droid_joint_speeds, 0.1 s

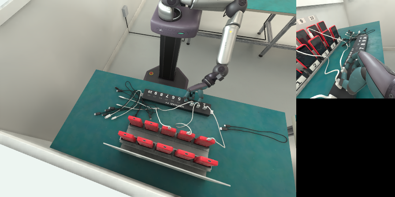R joints -99 100 -63 94 24 35 162, 504 240 44, 81 5 -59, 8 -100 3, 4, tips 20 32 107, 19 59 108, 7 45 62, -10 43 55, -22 42 51. Torso joints 747. Base. Camera 865 135 754, -42 -18 -89, -29 96 -6

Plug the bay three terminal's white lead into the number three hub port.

[-0.03, -0.03, -0.01, 0.09, 0.01, -0.09, -0.01, 1.00, -0.003, -0.011, 0.005, -0.001, 0.010, 0.009, 0.000, 0.000, 0.000, 0.000, 0.000, 0.000, 0.000, 0.000, 0.000, 0.000, 0.000, 0.000, 0.00]
